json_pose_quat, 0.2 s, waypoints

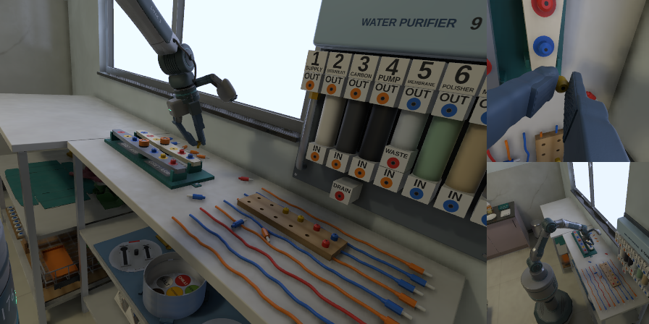R 610 294 954, 37 0 -93, 93 8 36, 12. Base. Camera 292 -493 1197, 50 80 -33, 87 -48 15
{"arm": {"position": [0.610, 0.294, 0.954], "rotation": [0.135, 0.668, 0.721, 0.128], "gripper": 0.012}, "base": [0.000, 0.000, 0.000]}

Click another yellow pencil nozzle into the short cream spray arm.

{"arm": {"position": [0.587, 0.356, 0.948], "rotation": [0.127, 0.621, 0.761, 0.142], "gripper": 0.008}}
